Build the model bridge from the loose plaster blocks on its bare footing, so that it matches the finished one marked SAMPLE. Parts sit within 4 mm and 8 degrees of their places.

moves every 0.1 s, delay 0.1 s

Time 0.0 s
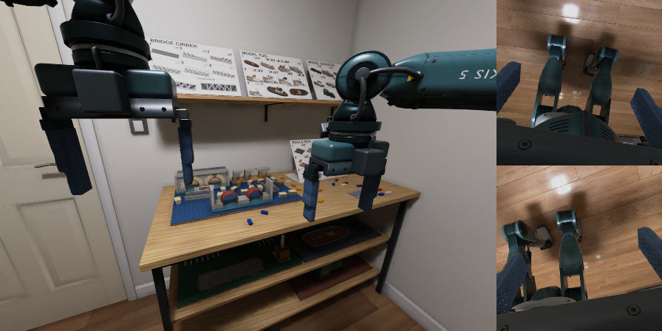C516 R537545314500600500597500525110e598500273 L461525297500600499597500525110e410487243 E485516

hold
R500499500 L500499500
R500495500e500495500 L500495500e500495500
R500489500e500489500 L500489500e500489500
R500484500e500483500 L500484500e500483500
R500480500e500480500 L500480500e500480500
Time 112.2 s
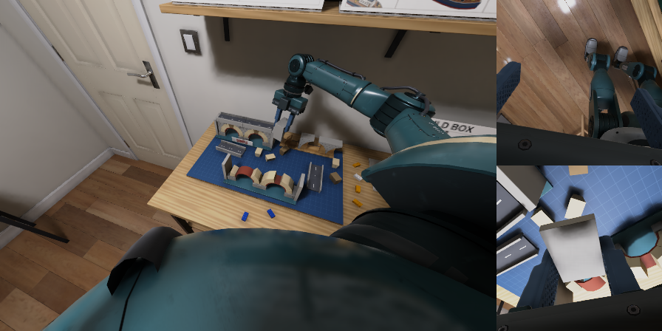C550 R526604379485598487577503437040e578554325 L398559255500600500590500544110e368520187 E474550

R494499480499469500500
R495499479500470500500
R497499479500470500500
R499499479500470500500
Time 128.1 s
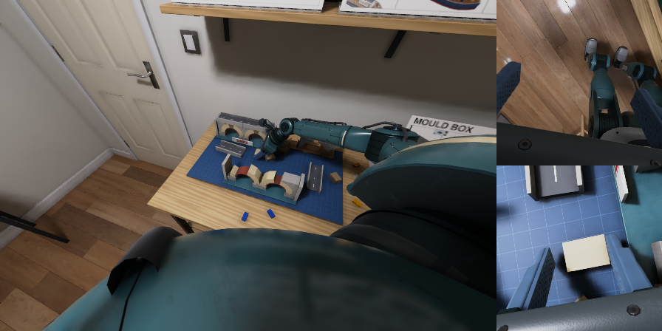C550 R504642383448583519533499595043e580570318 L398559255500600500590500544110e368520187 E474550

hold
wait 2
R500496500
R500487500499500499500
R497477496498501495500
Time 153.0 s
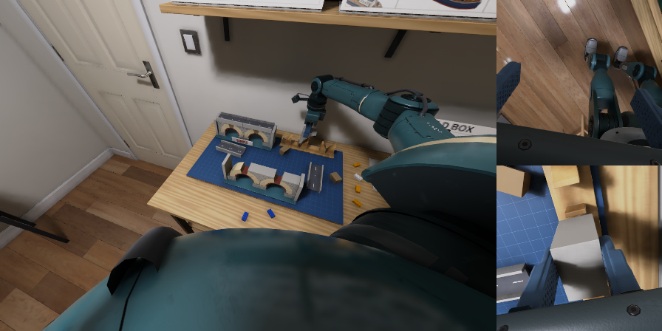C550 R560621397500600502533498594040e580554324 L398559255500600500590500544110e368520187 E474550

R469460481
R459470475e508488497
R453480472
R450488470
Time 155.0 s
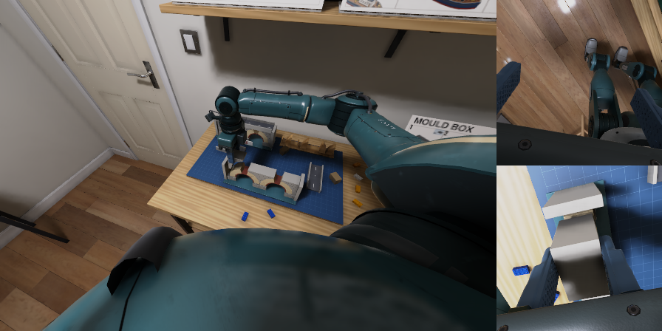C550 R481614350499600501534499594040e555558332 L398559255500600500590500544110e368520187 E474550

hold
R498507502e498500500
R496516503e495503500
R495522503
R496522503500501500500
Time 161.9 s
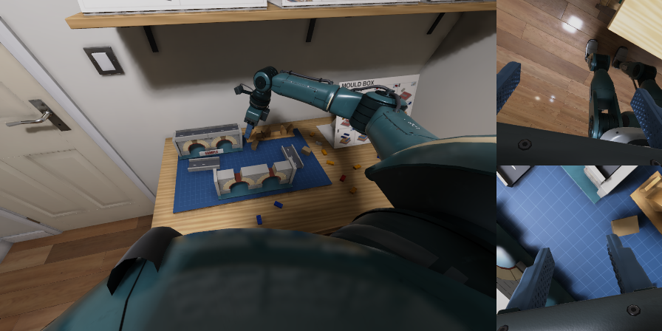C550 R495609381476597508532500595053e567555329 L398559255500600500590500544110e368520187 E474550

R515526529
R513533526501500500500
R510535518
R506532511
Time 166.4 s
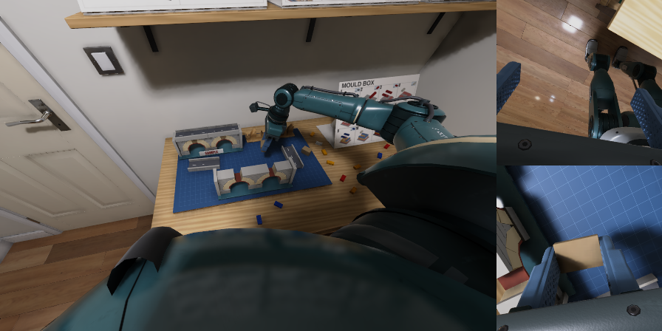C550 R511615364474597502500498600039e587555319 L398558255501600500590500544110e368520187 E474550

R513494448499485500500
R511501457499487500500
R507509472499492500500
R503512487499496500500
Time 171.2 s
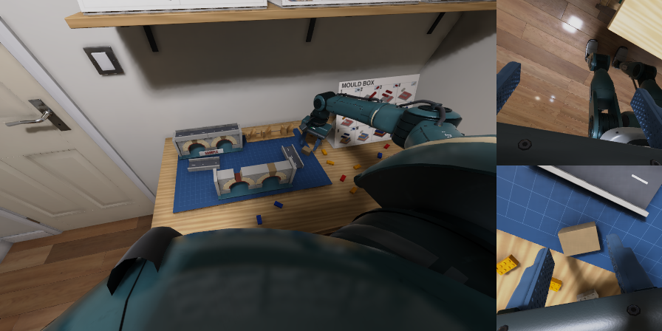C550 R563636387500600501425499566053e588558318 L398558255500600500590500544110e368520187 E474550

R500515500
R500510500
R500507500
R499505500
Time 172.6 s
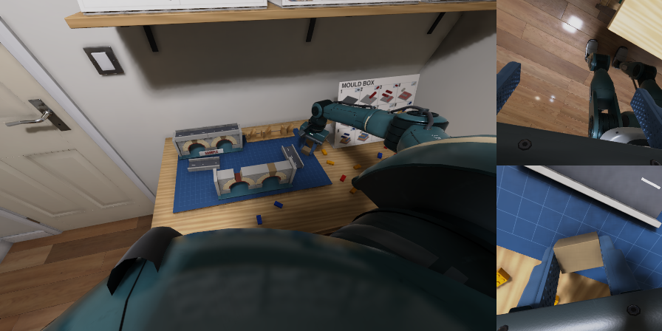C550 R563642386499600501425499566039e586560319 L398558255500600500590500544110e368520187 E474550

R499484499
R493472496500502500500
R484464489500504500500e513482496
R473460483500506500500
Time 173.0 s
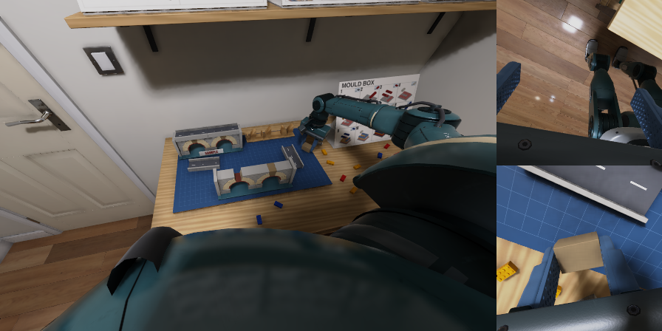C550 R560631384499600502427498568039e590555317 L398558255500600500590500544110e368520187 E474550

R465460477499509500500
R459462474499510500500
R457465473499510500500
R455468472499511500500
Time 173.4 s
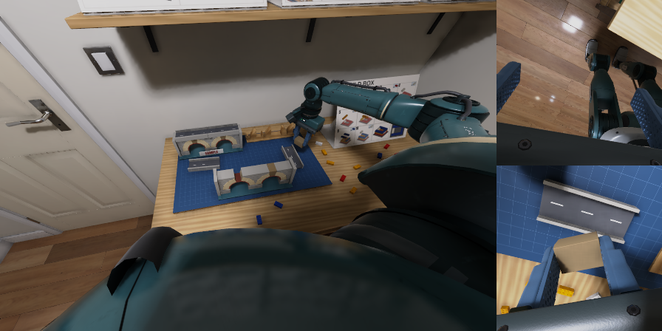C550 R546616375500600502435498576039e593551316 L398559255500600500590500544110e368520187 E474550

R453470472499511501500
R452473471499511501500
R450476470499511500500e483497513
R449479470500512500500
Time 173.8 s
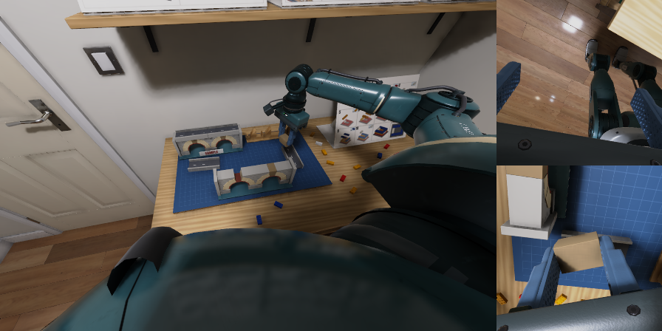C550 R523603361499600501451498587039e588550320 L398559255500600500590500544110e368520187 E474550

R449482470500512500500
R449488469499512500500
R448495469499512500500
R450507470500512500500
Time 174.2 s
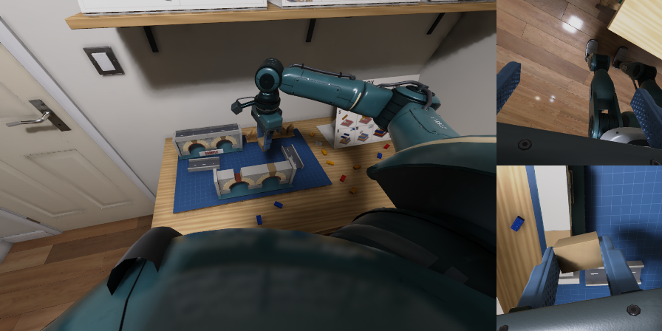C550 R501598348499600501467499594039e574552328 L398559255500600500590500544110e368520187 E474550

R453522473500511501500
R464533479500509501500e471516505
R478539487500506500500
R489535494
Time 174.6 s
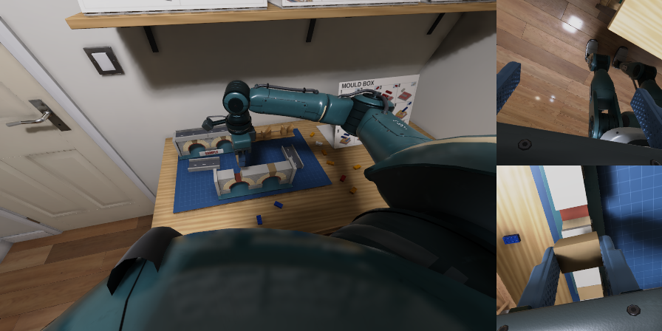C550 R486608339499600501479499598039e563557330 L398559255500600500590500544110e369520187 E474550

R496527498500501501500
R499516500
hold
hold
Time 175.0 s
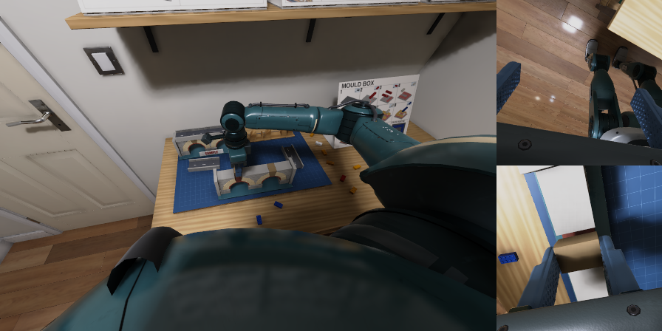C550 R484618338498600501481499598039e560562329 L398559255500600500590500544110e368520187 E474550

R500500500
hold
R500503500
R500509499
R500513499
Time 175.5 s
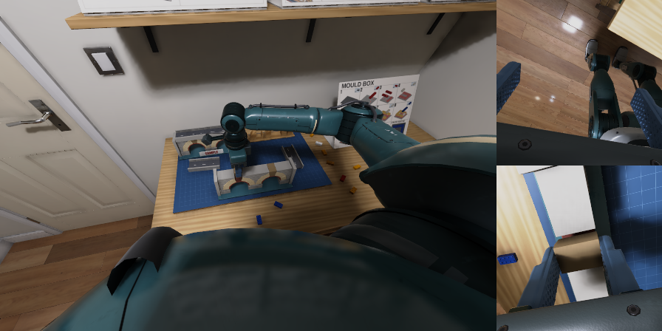C550 R484620338498600501480499598039e560563329 L398559255500600500590500544110e368520187 E474550

R500512500
R500509500
R500506500
R500503500
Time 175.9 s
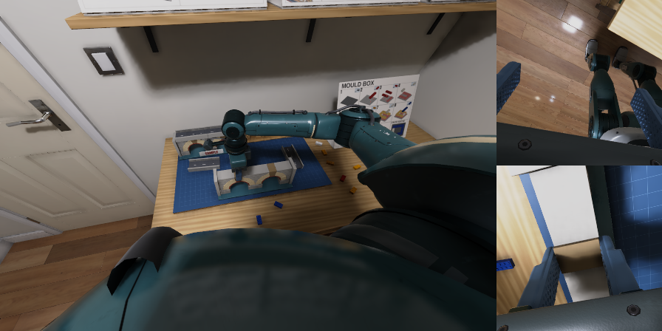C550 R484624338498600501480499598039e560565328 L398559255500600500590500544110e368520187 E474550

hold
hold
hold
R500500500500500500530
hold
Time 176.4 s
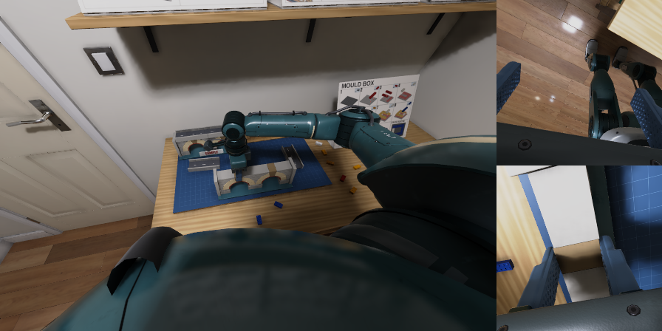C550 R484624338498600501480499598039e560565328 L398559255500600500590500544110e368520187 E474550

hold
hold
hold
hold
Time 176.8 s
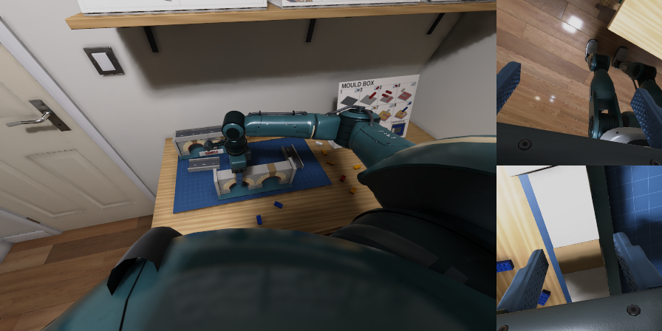C550 R484624338498600501480499598069e560565328 L398559255500600500590500544110e368520187 E474550

R500495500
R500485500
R494477505500500501500
R482475513499501503500
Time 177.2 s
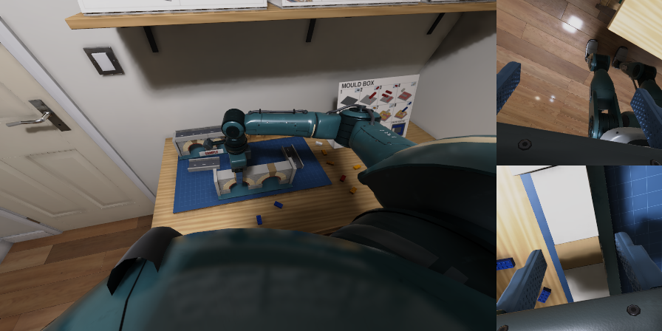C550 R484621338498600501480499598069e560564329 L398559255500600500590500544110e368520187 E474550

R470481522499501504500
R460492528499502505500
R455503531499502506500
R455511532499502507500e460501501
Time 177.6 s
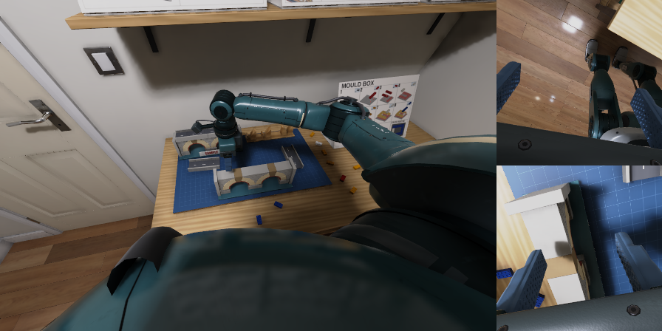C550 R473614347493600500482499598069e551562331 L398559255500600500590500544110e368520187 E474550

R456517532500502507500
R458522531500503507500
R463526527500502506500
R471529521500501505500
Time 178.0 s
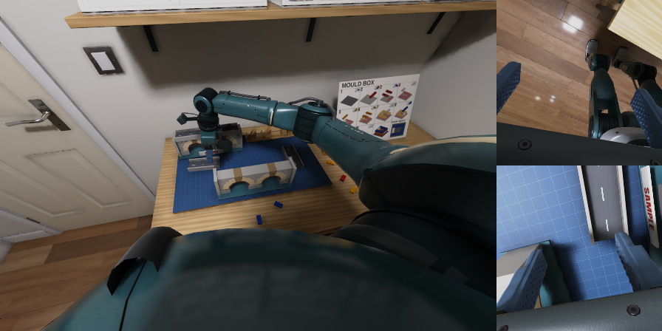C550 R452621361483598498486500599069e527563329 L398558255500600500590500544110e368520187 E474550

R481527514501501503500
R491522508501501502500
R497514503
R499507501
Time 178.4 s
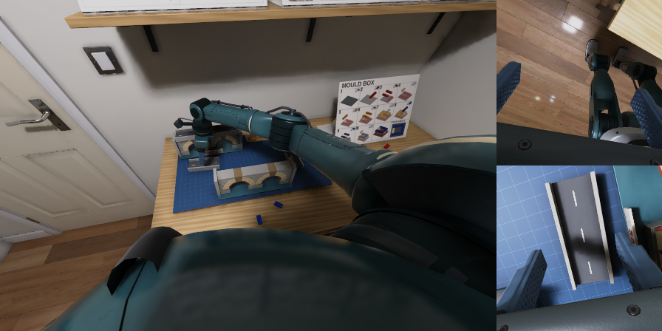C550 R445631366479598498487499599069e518566325 L398558255500600500590500544110e369520187 E474550

hold
hold
hold
R500507500
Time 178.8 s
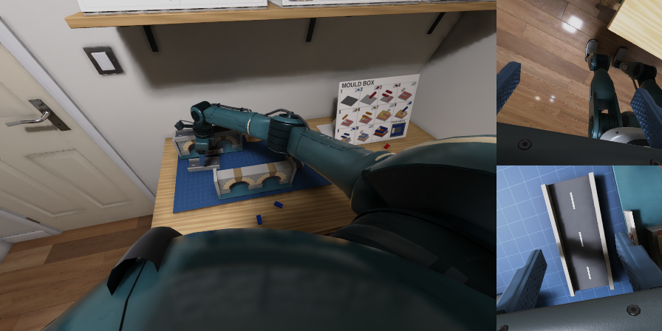C550 R445632366479598498487499599069e518566325 L398558255500600500590500544110e368520187 E474550

R499513500
R498517500
R498517500
R499515500
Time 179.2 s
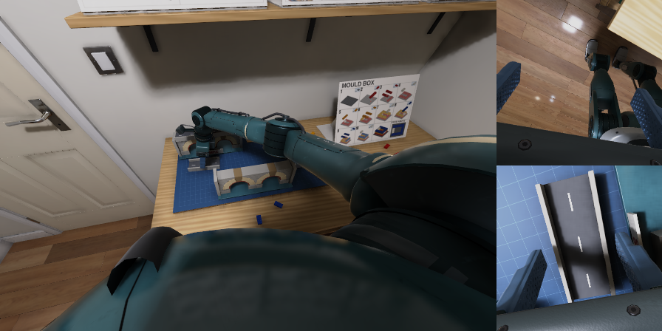C550 R444639366479598498487499599069e515568323 L398558255500600500590500544110e368520187 E474550

R499510500
R499506500
R500504501
R500502501
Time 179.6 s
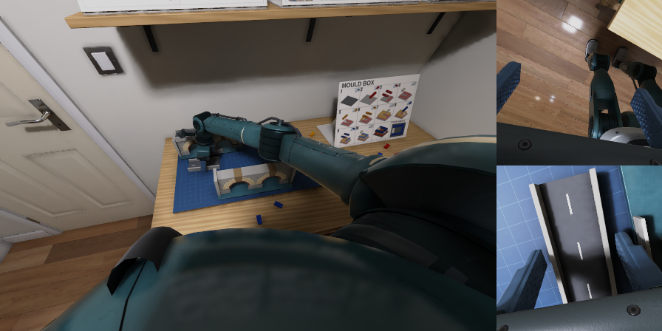C550 R444642367479598498487499599069e512569321 L398558255500600500590500544110e368520187 E474550

hold
hold
R500500500
R500500500500501500480
hold
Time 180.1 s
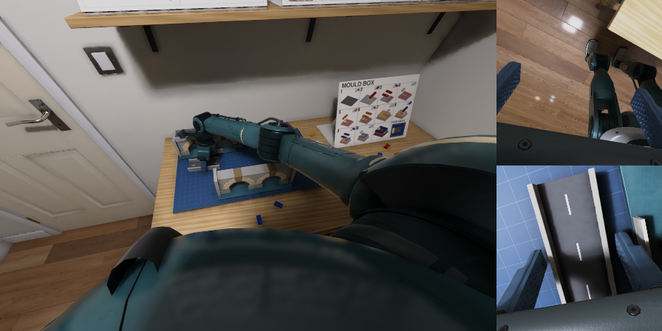C550 R444642367479598498487499599069e512569321 L398558255500600500590500544110e368520187 E474550

hold
hold
R500499500
R501490499500500500492
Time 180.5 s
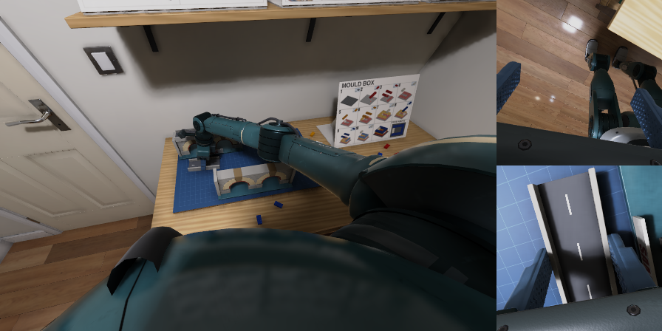C550 R444642367479598498488499599055e512569321 L398558255500600500590500544110e368520187 E474550

R502478498
R508466495500499500500e530490515
R516459489e541488518
R527458481500499500500e551491517
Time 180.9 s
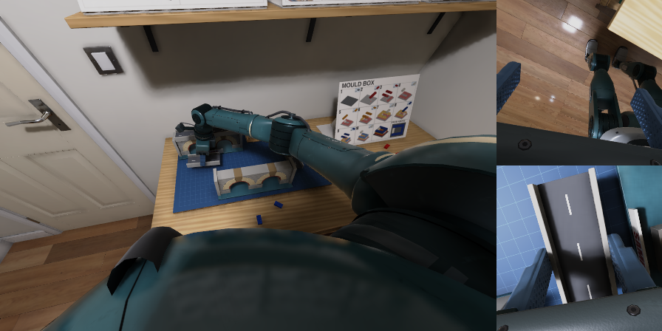C550 R446631365479598499487498599055e519567325 L398558255501600500590500544110e369520187 E474550

R534460474500498500500e555492513
R539465470499498500500e555490509
R542470469499498500500e552491504
R544475467499497500500
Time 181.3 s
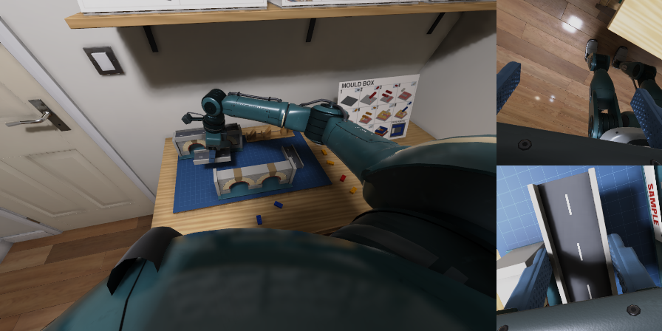C550 R461615354478598499485498599055e542563331 L398559255501600500590500544110e368520187 E474550

R544480466
R541488469498498499500
R534497474498498499500
R522506483
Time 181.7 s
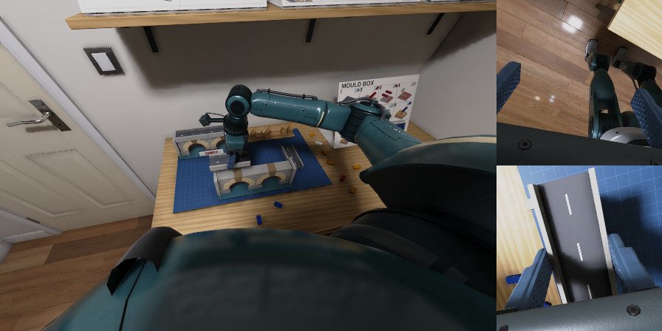C550 R480609340478598497482498598055e567561328 L398559255501600500590500544110e368520187 E474550

R511511492
R504509497
hold
hold
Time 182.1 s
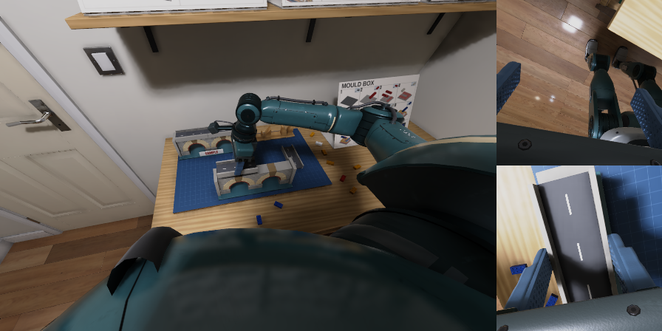C550 R483612337478598497481499598055e570562327 L398559255500600500590500544110e368520187 E474550

hold
R499506501500499500500
R499512501
R499514500
R499511500
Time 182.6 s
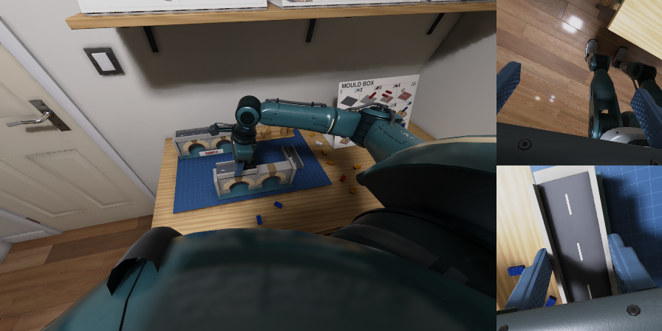C550 R483615338478598496481499598055e569564326 L398559255500600500590500544110e368520187 E474550

R498508500
R498505500
hold
hold
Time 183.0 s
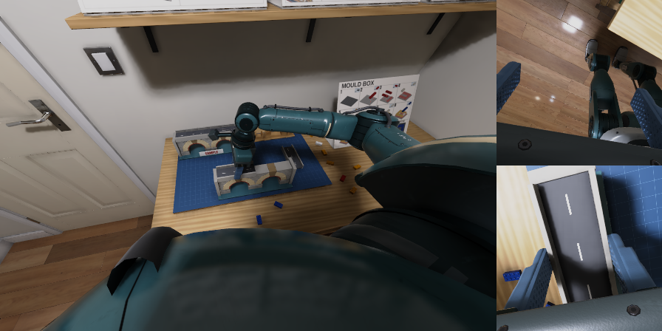C550 R482618338478598497481499598055e569565326 L398559255500600500590500544110e368520187 E474550

R500500500
hold
R500500500500500500514
hold
hold
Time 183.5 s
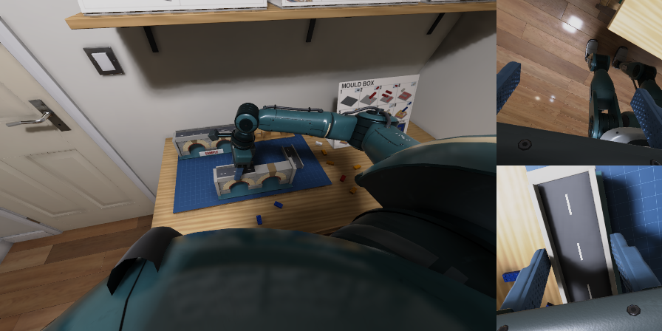C550 R482618338478598497481499598065e569565326 L398559255500600500590500544110e368520187 E474550

hold
R500499500
R500490500500501500500
R502481501500503499500
R511482507500512498500
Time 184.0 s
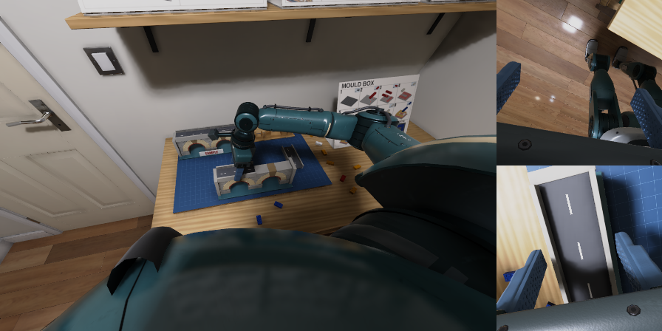C550 R482617338478598497481499598069e569564326 L398559255500600500590500544110e368520187 E474550

R521488514500521497500
R533494522500527497500
R541499527500530496500e526489492
R547504530499531496500
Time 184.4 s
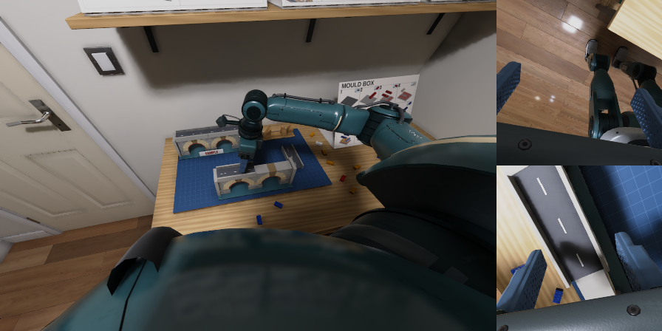C550 R493611345482598503514500599069e578559324 L398559255500600500590500544110e368520187 E474550

R549507532499530496500
R550511532498530496500
R550513532498530496500
R550515532497530496500
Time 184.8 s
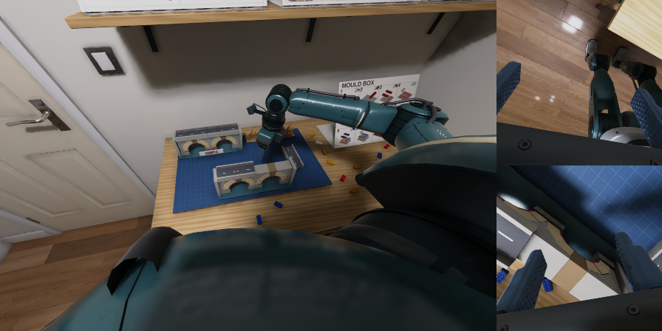C550 R514614359490599506556500583069e587557319 L398558255500600500590500544110e368520187 E474550

R550517532497530497500
R548521530497531497500
R544524528497530497500
R535526523498526498500
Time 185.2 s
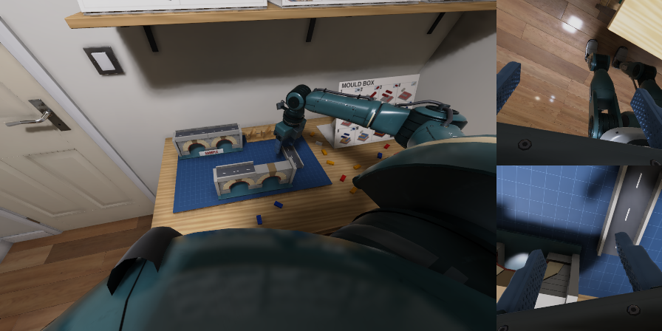C550 R535623372497600504587501549069e590558317 L398558255500600500590500544110e368520187 E474550

R525526516498522499500e495505502
R514523509498515499500
R505517505499509499500
R501510501
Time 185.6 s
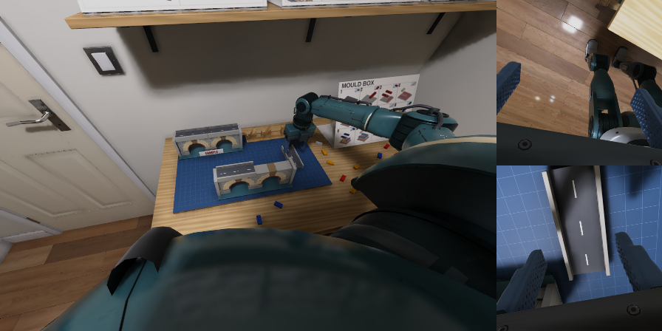C550 R544632378499600501597501524069e588560318 L398559255500600500590500544110e368520187 E474550

R500503500501501500500
hold
R500500500500500500500
hold
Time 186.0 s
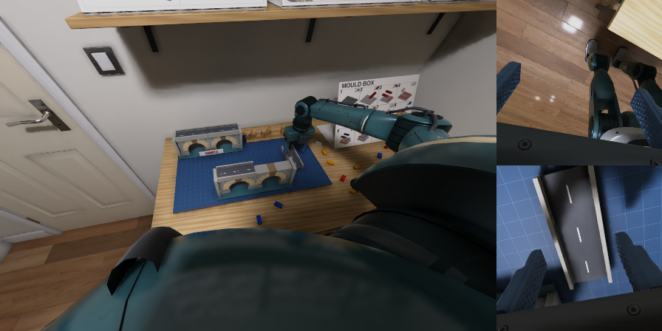C550 R545635378499600501598500521069e587561318 L398559255500600500590500544110e368520187 E474550

hold
R500506500
R500513500
R499517500
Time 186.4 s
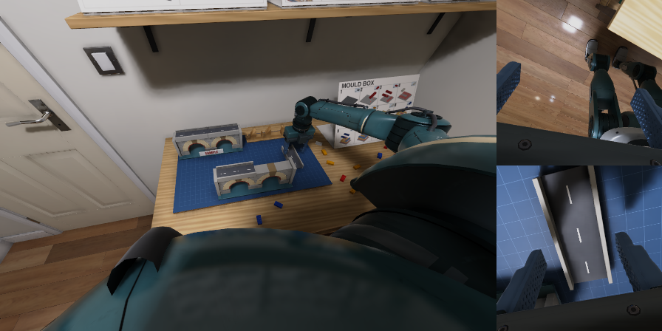C550 R545636378499600501598500521069e586562318 L398559255500600500590500544110e368520187 E474550

R500517501
R500514501501500500500
R500510500
R500507500
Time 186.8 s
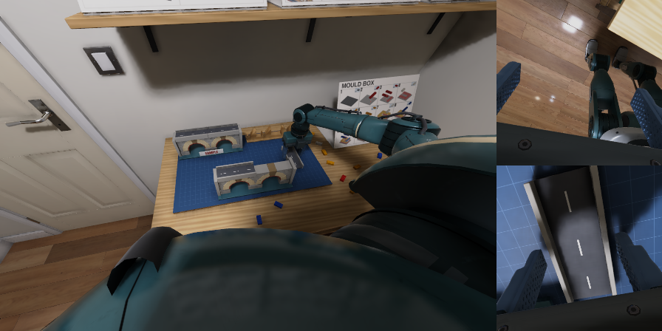C550 R545643379499600501598500521069e585564318 L398559255500600500590500544110e368520187 E474550

R500504500
R500502500
hold
hold
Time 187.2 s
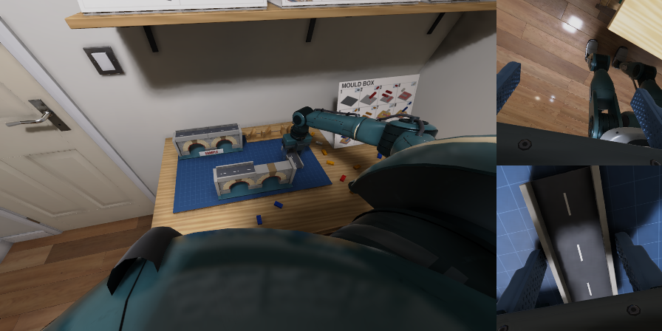C550 R545645379499600502598500521069e584565318 L398559255500600500590500544110e368520187 E474550

hold
R500500500500500500480
hold
hold
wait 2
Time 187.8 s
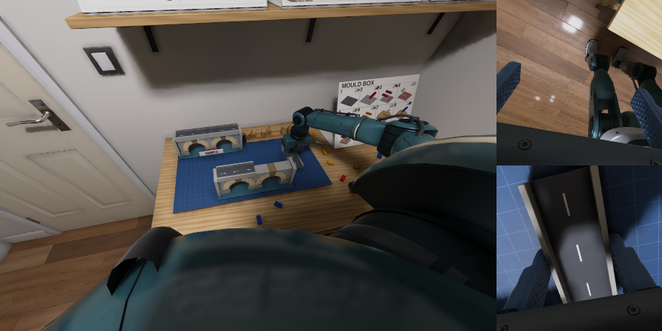C550 R545645379499600502598500521056e584565318 L398559255500600500590500544110e368520187 E474550

hold
R500494500500499500492
R500483500500498500500
R498469499500492500500
R496457495500483500500
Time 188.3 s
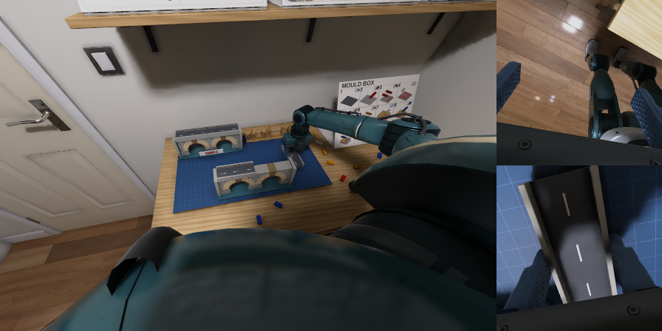C550 R545640378500600502597500523055e587562318 L398559255500600500590500544110e368520187 E474550

R492451489500476500500
R487452483499472500500
R481458477499470500500e509483498
R477464472499469500500
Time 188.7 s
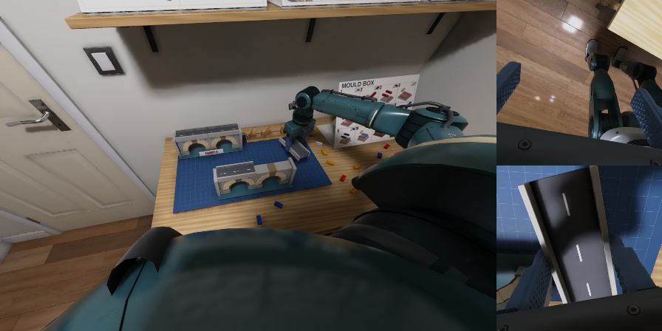C550 R540620373499600502583500557055e592555316 L398559255500600500590500544110e368520187 E474550

R475472469500469500500
R473480467500469500500
R473487467499470500500
R474493469499470500500
